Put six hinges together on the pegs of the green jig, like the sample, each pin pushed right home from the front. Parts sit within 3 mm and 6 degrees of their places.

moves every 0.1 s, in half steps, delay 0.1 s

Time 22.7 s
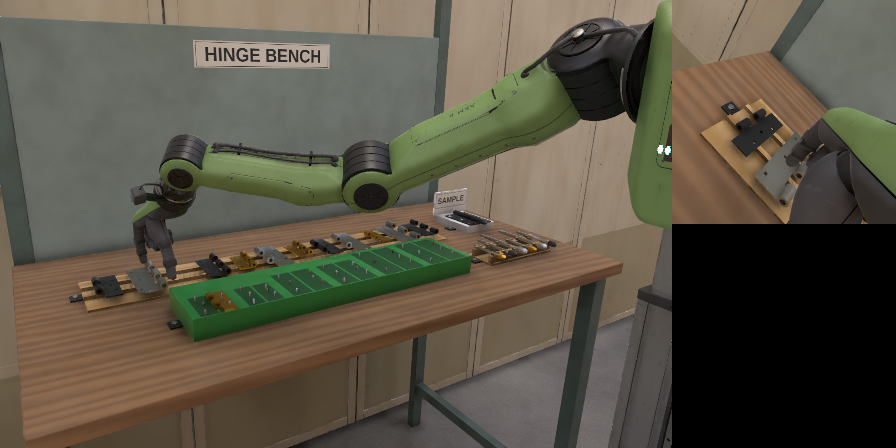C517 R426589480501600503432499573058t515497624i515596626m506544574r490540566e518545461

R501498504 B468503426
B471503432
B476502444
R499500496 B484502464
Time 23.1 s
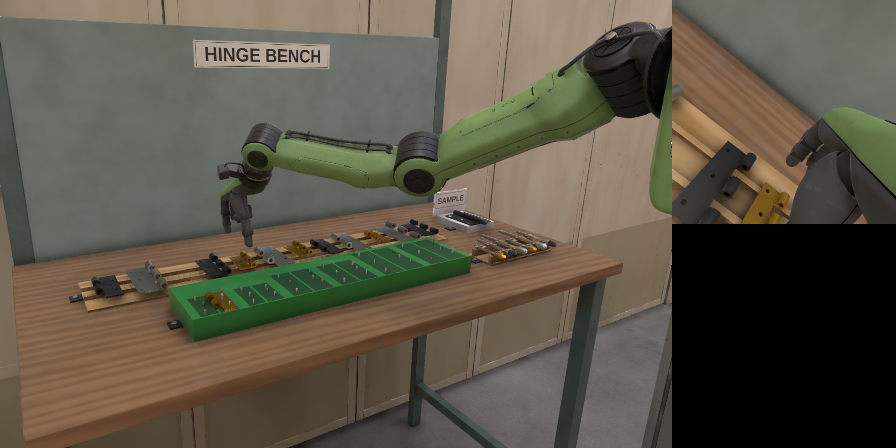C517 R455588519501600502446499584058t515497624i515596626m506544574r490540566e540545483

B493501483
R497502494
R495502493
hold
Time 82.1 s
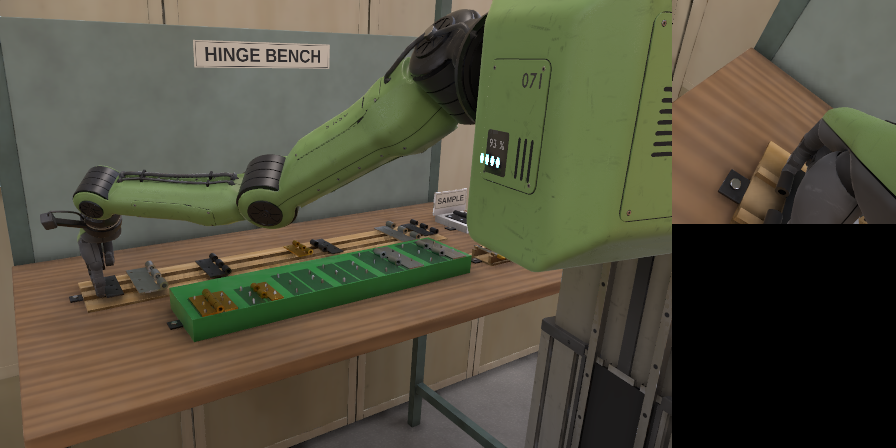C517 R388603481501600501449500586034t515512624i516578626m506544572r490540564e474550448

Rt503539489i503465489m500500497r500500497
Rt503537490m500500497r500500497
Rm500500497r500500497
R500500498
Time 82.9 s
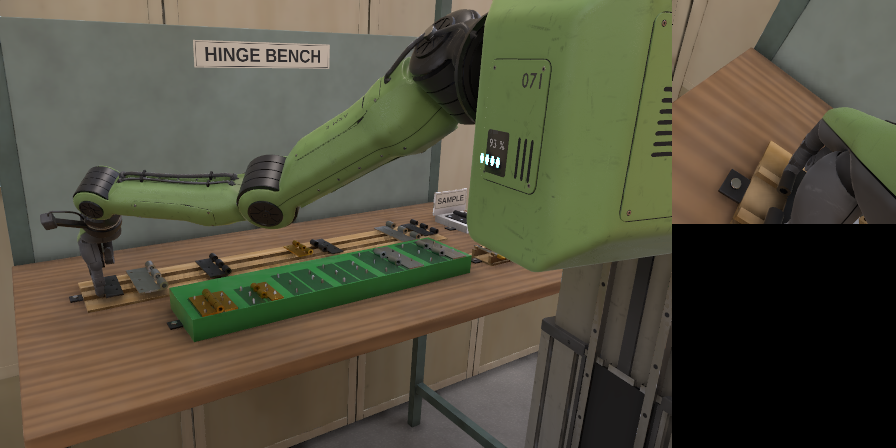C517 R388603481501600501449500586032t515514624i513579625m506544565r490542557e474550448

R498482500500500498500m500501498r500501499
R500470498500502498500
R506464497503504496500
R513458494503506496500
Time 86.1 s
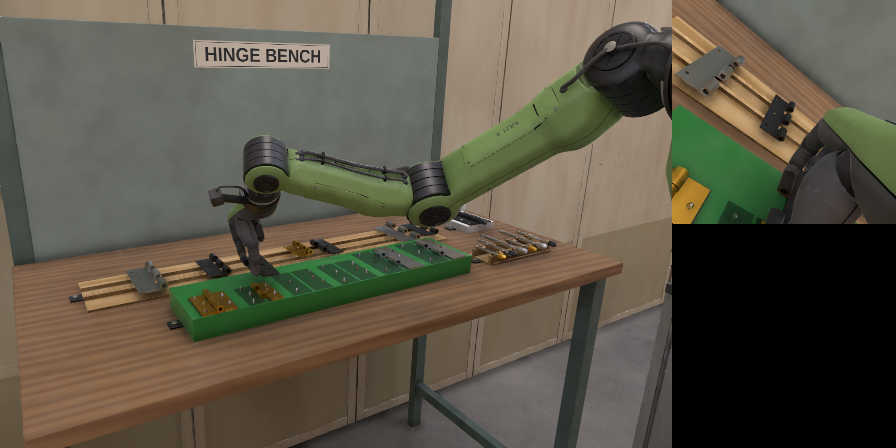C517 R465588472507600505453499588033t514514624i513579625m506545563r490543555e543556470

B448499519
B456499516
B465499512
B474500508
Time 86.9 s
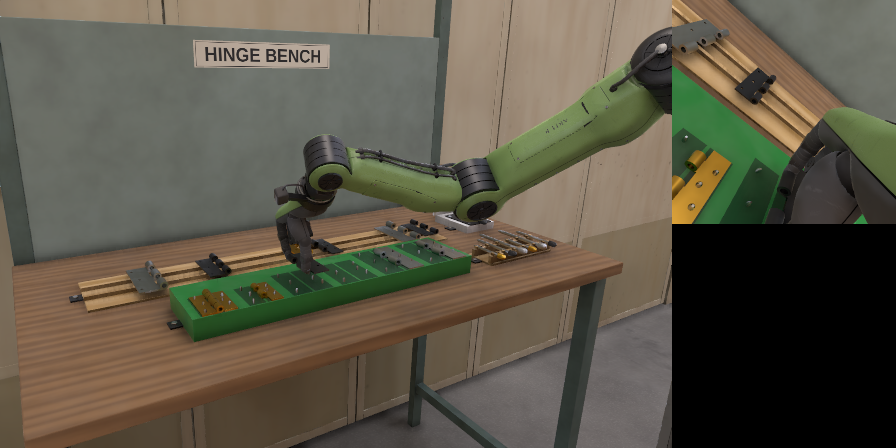C517 R481589475507600505448499585033t514514624i513579625m506545563r490543555e559556477

hold
hold
hold
hold
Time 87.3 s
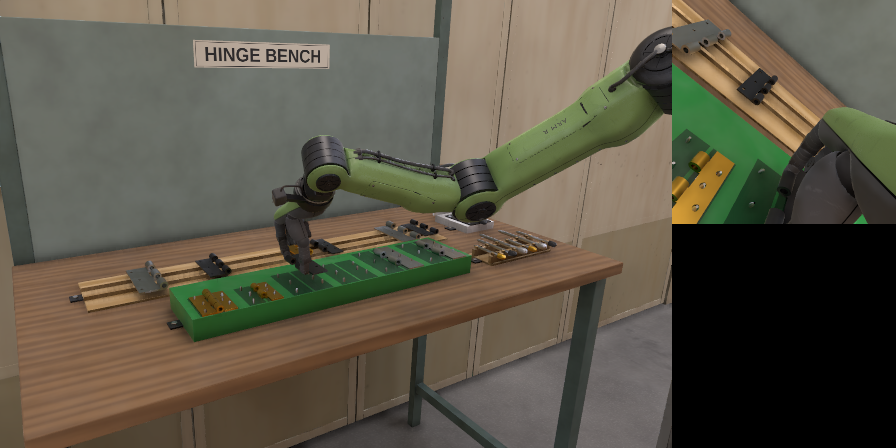C517 R481589475507600505448499585033t514514624i513579625m506545563r490543555e559555477

R500502500
R504508503500500498500
R507516505503500496500
R509518507
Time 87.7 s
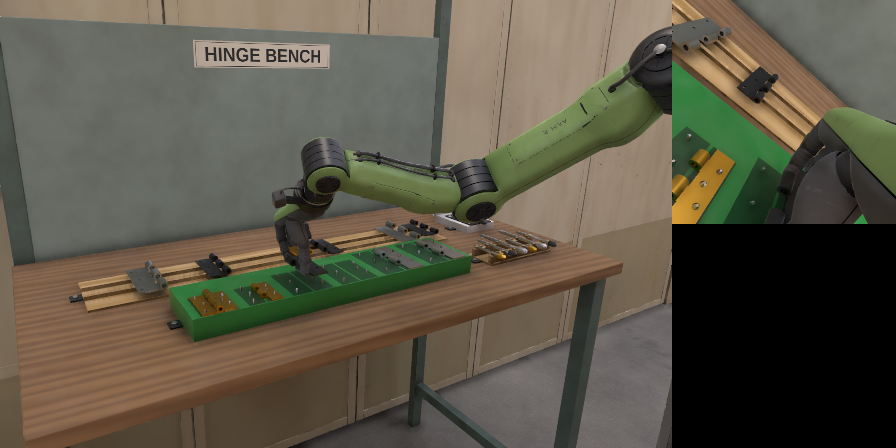C517 R482590475508600506448500585033t514514624i513579625m506545563r490543555e560556477

R507518505502500498500
R507514505502500498500
R505512505
R504506503
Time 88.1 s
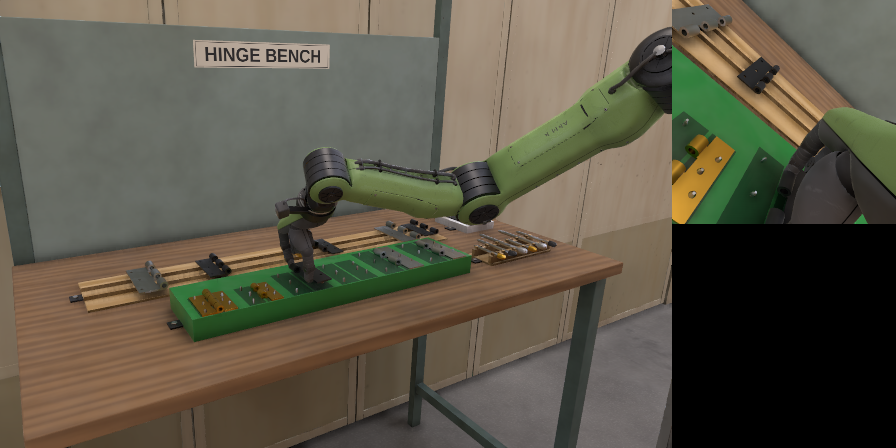C517 R483594476509599507448499585033t514514624i513579625m506545563r490543555e561557478

hold
hold
hold
R500500500500500498500t501537489
R500502500
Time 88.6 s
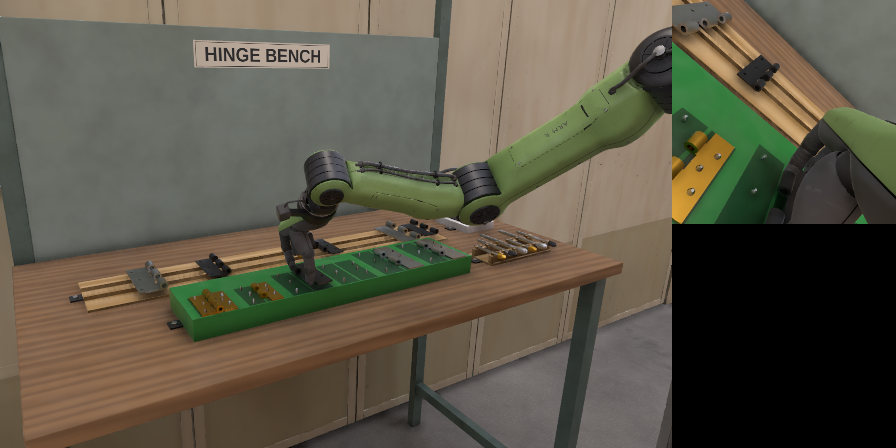C517 R483594476510599507448499585033t513514624i513579625m506545563r490543555e561557478

R500504500
R502504500
R502504500
R500506500t505537490
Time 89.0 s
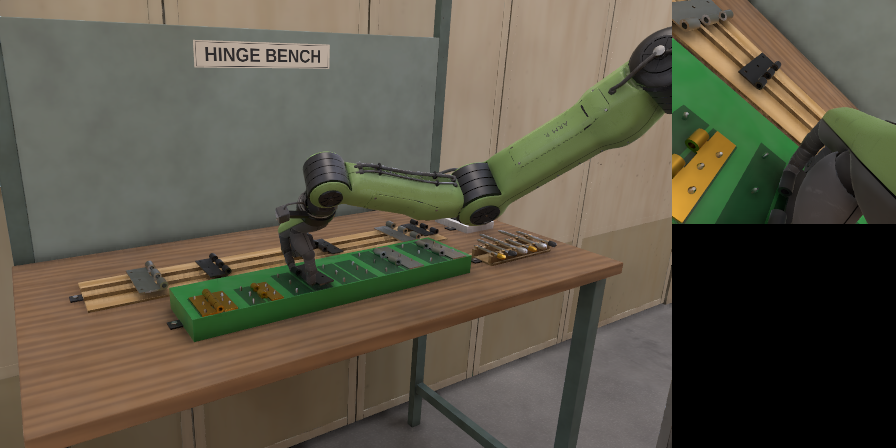C517 R483595477510599507448500585033t511514624i513579625m506545563r490543555e561557478

R500506500
R500506500500500502500
hold
hold
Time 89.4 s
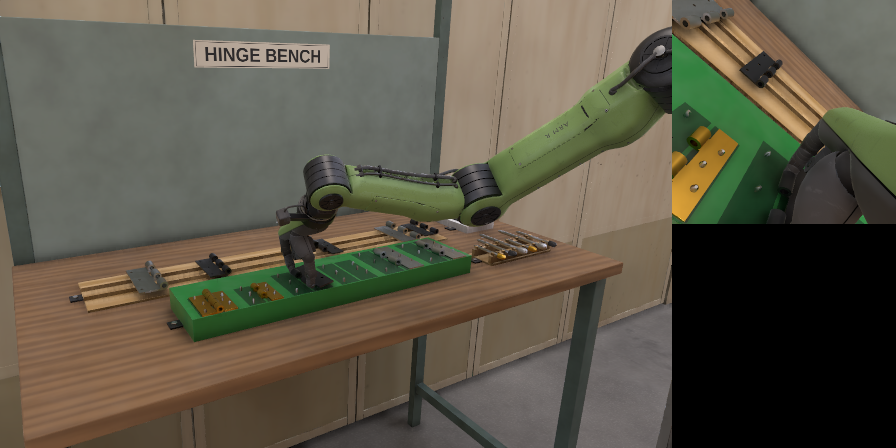C517 R483596476509599506448499585033t512514624i513579625m506545563r490543555e562558478

R500502500t503529494i505473494
Rt501510499i502490499
Rt500499500i500501500
Rt500498500i499502500
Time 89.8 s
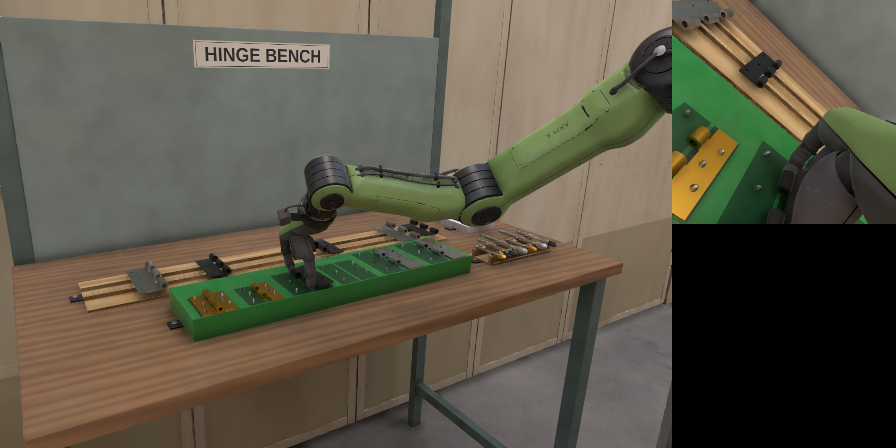C517 R483596476509599506448499585035t512512624i514580625m506545563r490543555e562558478

R500502500t500497500i499503500
Rt500496500i500503500
Rt502490500i501510500m500499505r500498504
Rt503490500m500498507r500497506
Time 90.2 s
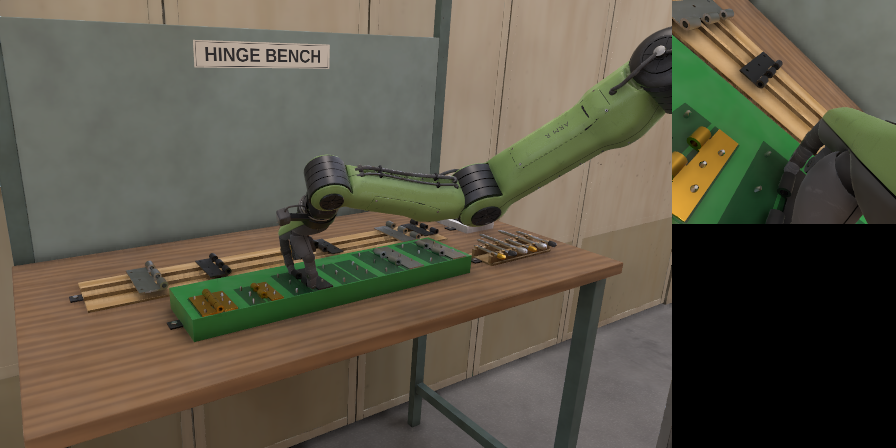C517 R483596476509599506448499585042t512508624i514586625m506544564r490543556e561558478

Ri501505500m500499507r500497507
Rt503496500i501499500m500500506r500499506
Rt503499500r500500504
Rt501509501i501493501
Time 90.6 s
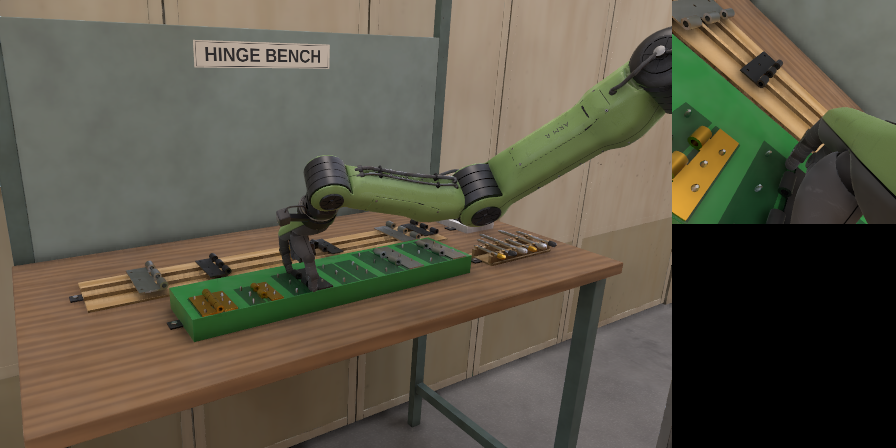C517 R483596476509599506448499585051t516500624i515591625m506543573r490540565e562558478

Rt500520500i501484500m500500498r500501499
Rt500521500i501483500m500500497r500500497
Rt501518499i501488499m500500497r500500497
Rt500492500i500509500m500500503r500499503
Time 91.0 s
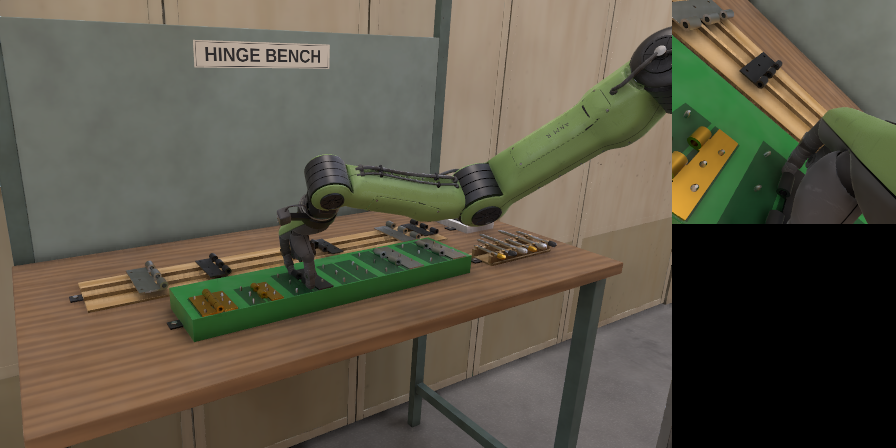C517 R483596476509599506448500585036t515512625i515581626m506543570r490541562e561558478

Rt501491499i500510499
Rt501490500i500510499r500500503
Rt501492499i500503499
R502496502i500499500
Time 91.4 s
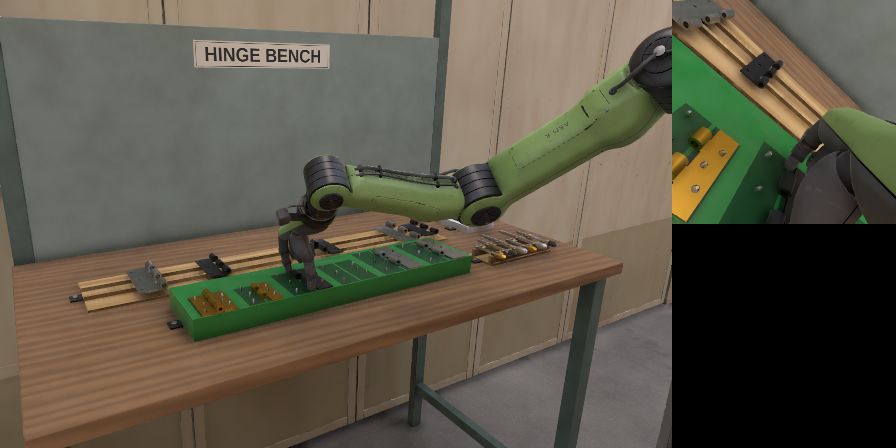C517 R483596476510599506448500585049t515503624i515591625m506543574r490540566e561558478

R504486503502500498500
R500476500502498498500t500501500i500498500
R490470497500496500500t500503501
R473474494498492502500t500504501i500499500
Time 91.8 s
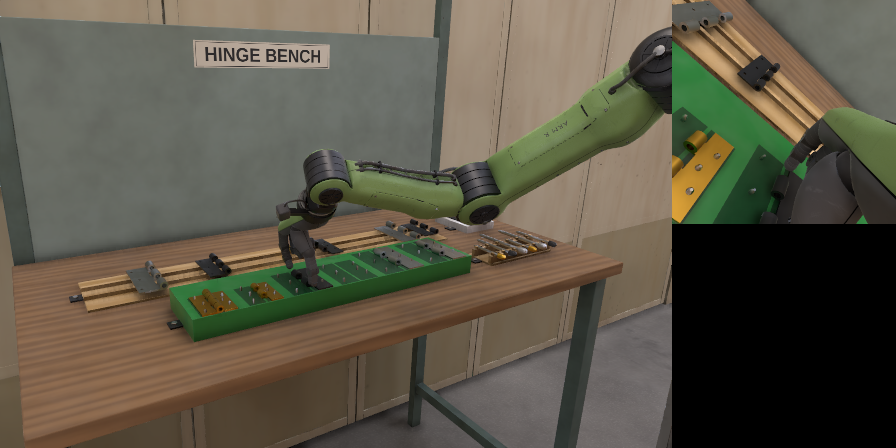C517 R483592476510599507447499585049t515502624i515589625m506543574r490540566e560557478

R454480496496486501500
R440486496496480503500
R432488495495476505500
R432490493495476507500
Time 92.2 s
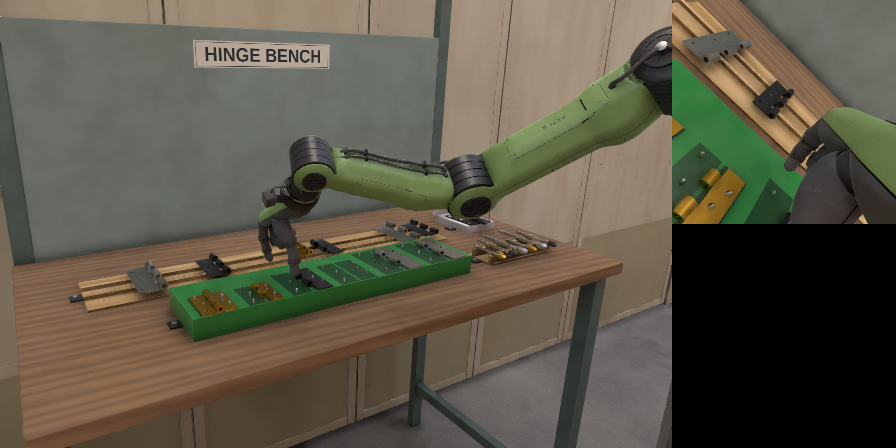C517 R471589475507600505436501577046t516505625i515589625m506543574r490540566e555552474

R437494492495476507500
R443498490497478508500
R449502489497480508500
R463504491497484508500
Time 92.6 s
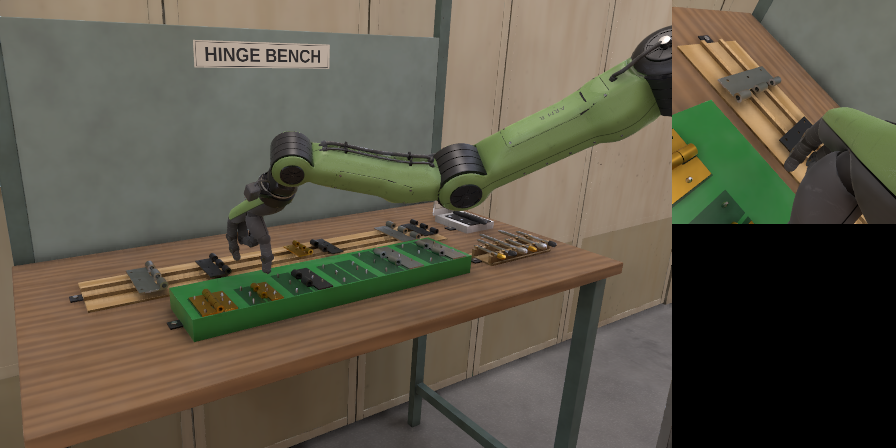C517 R459588473502600503425500566046t516505625i515589625m506543574r490540566e550547469

R482502496499492504500
hold
hold
hold
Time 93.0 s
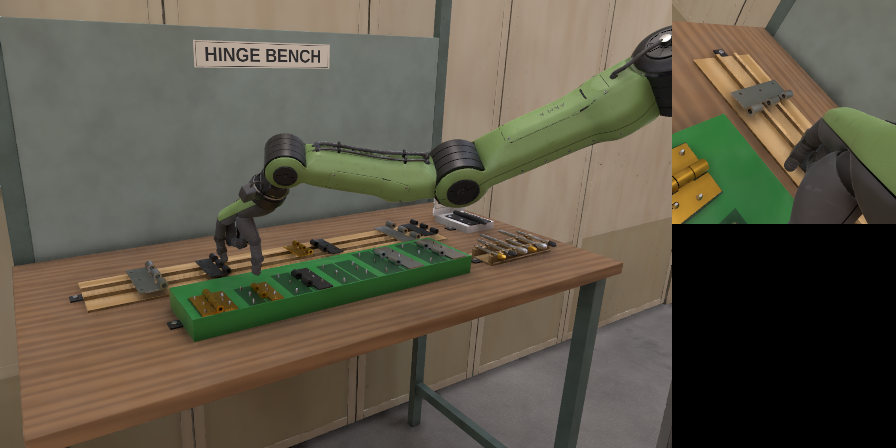C517 R456589473501600502422499563046t516505625i515589625m506543574r490540566e549546468

B500500496
B499500483
B497500466
R501500504 B496500449
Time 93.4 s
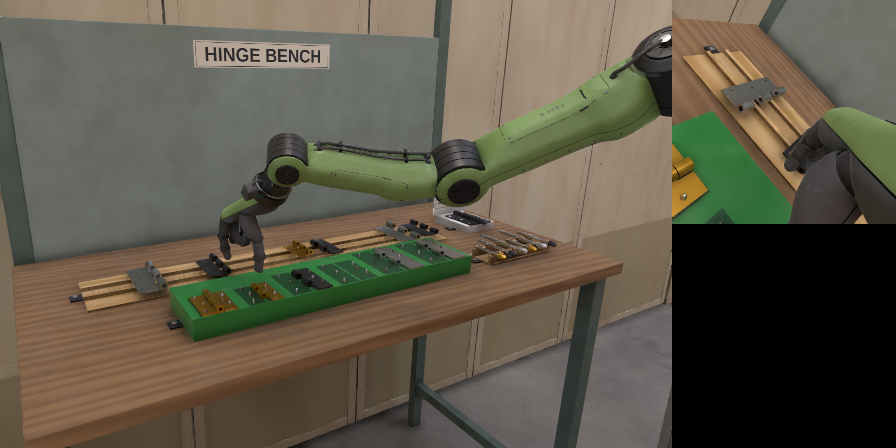C517 R459589482501600503425499566046t516505625i515589625m506543574r490540566e552546473

B495500438
R501500504 B494500431
B494500431
B495500435
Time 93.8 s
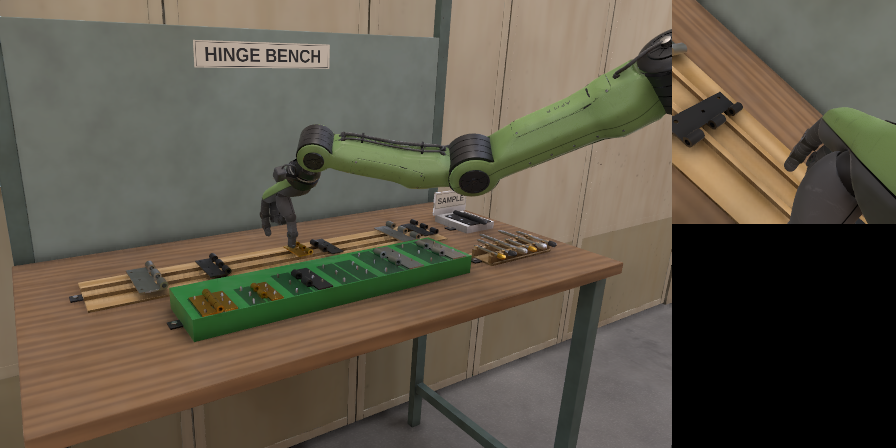C517 R476589521501600502439499579046t516505625i515589625m506543574r490540566e565546494

B496500446
B497500461
R499498496 B498500480
R499498494
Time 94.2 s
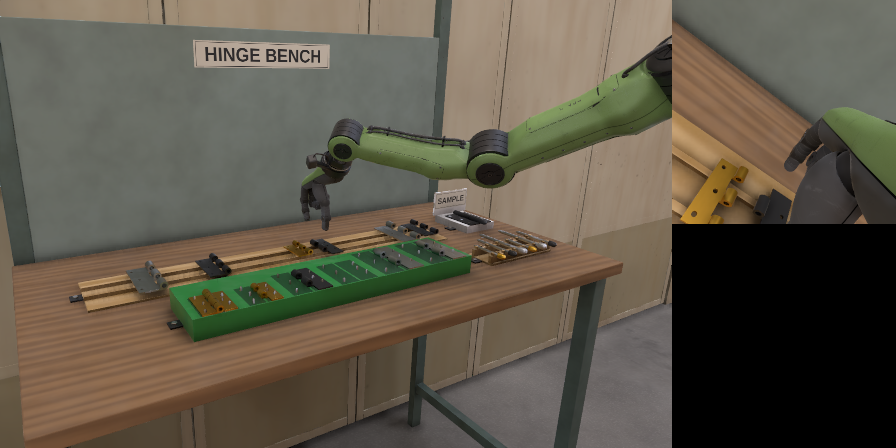C517 R490589543501600502449499586046t516505625i515589625m506543574r490540566e575546505

R499500494
hold
R500500500
hold
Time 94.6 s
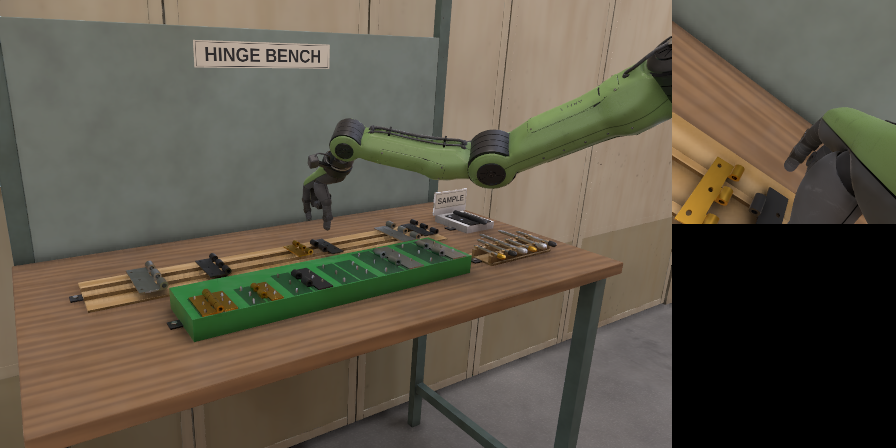C517 R489589542501600502449499586046t516505625i515589625m506543574r490540566e575546505

hold
R500502498
R500516498
R502530498
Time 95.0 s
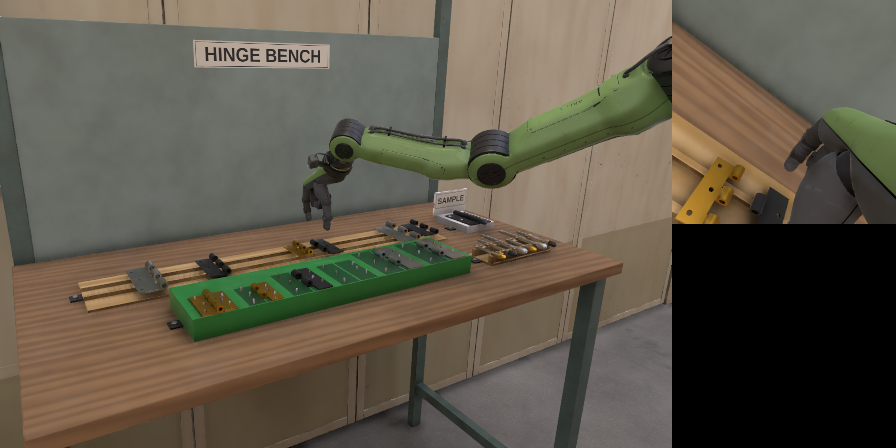C517 R489590541501600502449499586046t516505625i515589625m506543574r490540566e575547505

R502538500498500500500
R502536500
R502532498
R502530498500498502500
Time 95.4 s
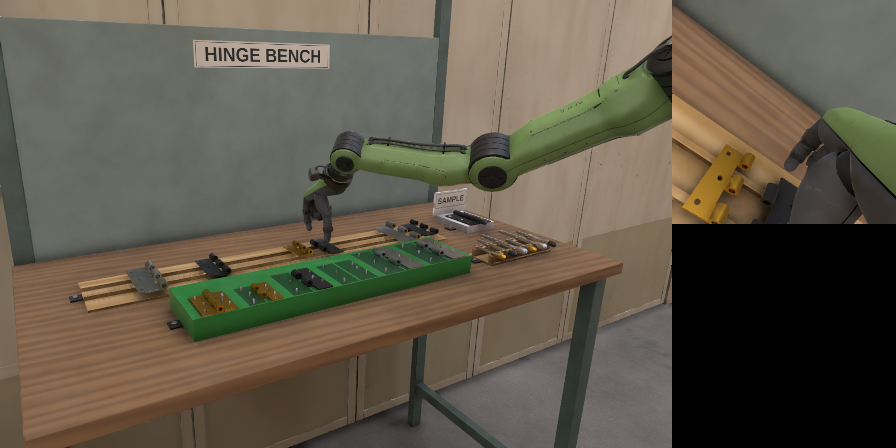C517 R490597541501600501449500586046t516505625i515589625m506543574r490540566e575548503

R500526498
R500522500498500502500
R500518500
R500514500500500502500
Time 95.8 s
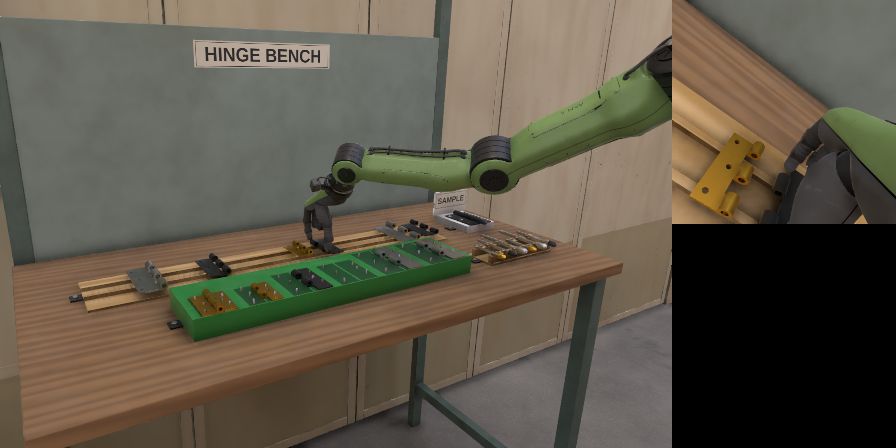C517 R490602541500600500448500586046t516505625i515589625m506543574r490540566e575549503

R500508500
hold
hold
Rt500503500i500494500
Rt500511500i500487500
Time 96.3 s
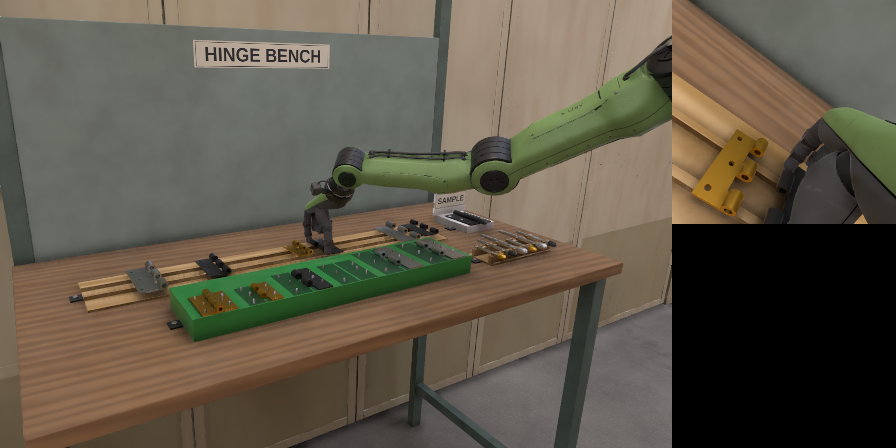C517 R490603541500600500448500586046t516505625i515588625m506543574r490540566e575549503

Ri500487500
Rt500510500i500490500
Rt500504500i501494500
Rt501519498i502481497m500500497r500500497
Rt502532493i504468491
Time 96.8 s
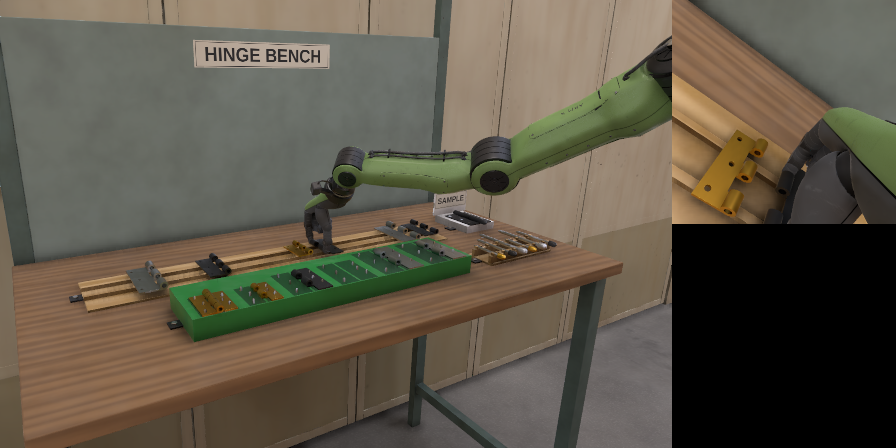C517 R490603541500600500448500585035t515511625i515579626m506543574r490540566e575549503

Rt503535492i504465490m500500497r500500497
Rt503537491i504464489m500500497r500500497
Ri504464489m500500497r500500497
Rm500500497r500500497
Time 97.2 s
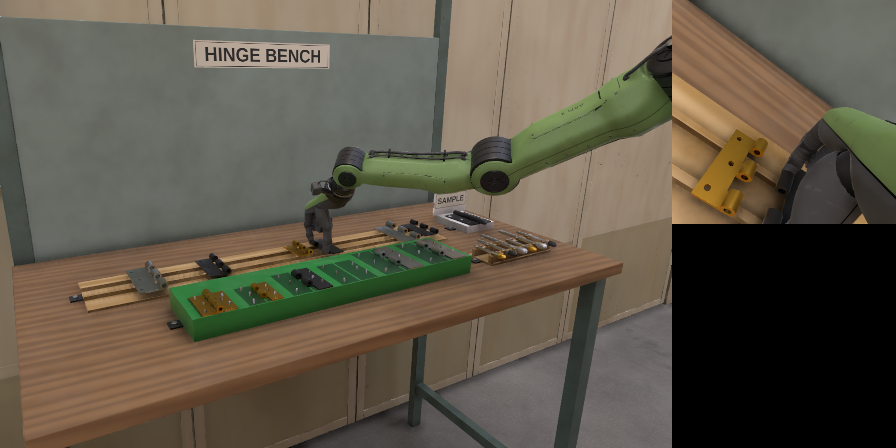C517 R490603542500600500448500586033t515513625i514578625m506544570r490540562e576549503

Rt503536490m500500497r500500497
hold
Rm500500497r500501498
R498490500
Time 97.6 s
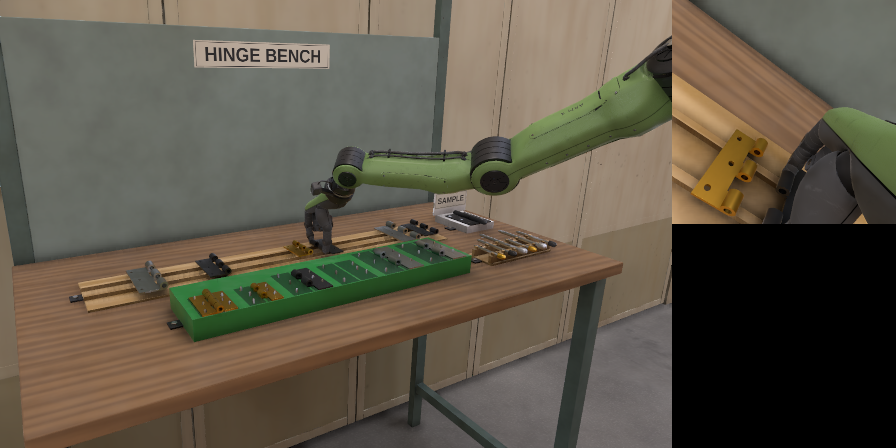C517 R490603542500600500448500586033t516513624i514578625m506544566r490540558e576549503

R498478500500500498500
R500466498500502498500t502536491m500501498r500501499
R507462495502504498500
R514456488503506496500
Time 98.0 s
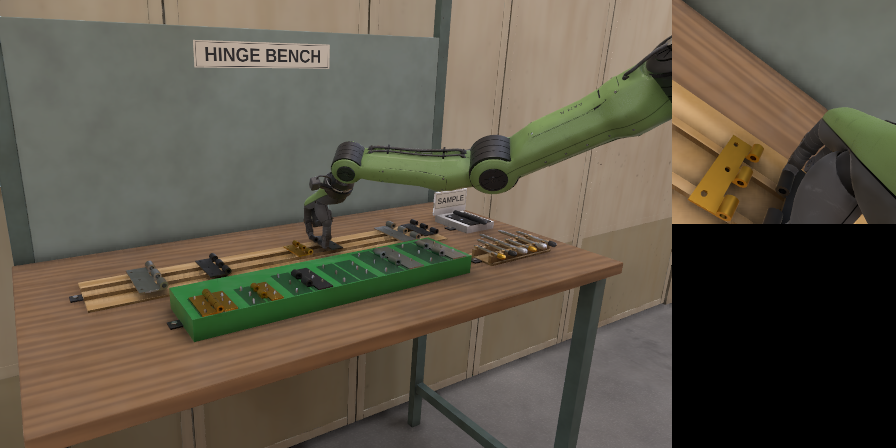C517 R490599541501600500449500586033t516513624i515578625m506544563r490542557e576549504

R522452483501510496500r500501499
R534454472501514496500
R544460461501514496500
R552472457501514496500
